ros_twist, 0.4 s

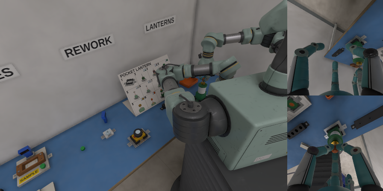R 507 -124 179, -1 0 -100, -56 -83 1, 11, tips 0 -12 146, 10 6 146, -15 9 146. L 339 -147 171, 26 -32 -91, 11 95 -30, 64, tips 0 40 147, 35 -20 147, -35 -20 146. Base. Camera -207 374 717, 77 -10 -63, -21 -97 -10

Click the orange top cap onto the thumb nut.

right_twist: {linear: {x: 0.001, y: 0.001, z: -0.024}, angular: {x: 0.00, y: 0.00, z: 0.00}}
right_gripper: {position: 0.019}
right_thumb: {thumb_x: 0.000, thumb_y: 0.000, thumb_z: 0.000}
right_index: {index_x: 0.000, index_y: 0.000, index_z: 0.000}
right_middle: {middle_x: 0.000, middle_y: 0.000, middle_z: 0.000}
left_twist: {linear: {x: 0.000, y: 0.000, z: 0.000}, angular: {x: 0.00, y: 0.00, z: 0.00}}
left_gripper: {position: 0.065}
left_thumb: {thumb_x: 0.000, thumb_y: 0.000, thumb_z: 0.000}
left_index: {index_x: 0.000, index_y: 0.000, index_z: 0.000}
left_middle: {middle_x: 0.000, middle_y: 0.000, middle_z: 0.000}
cmd_vel: {linear: {x: 0.000, y: 0.000}, angular: {z: 0.000}}
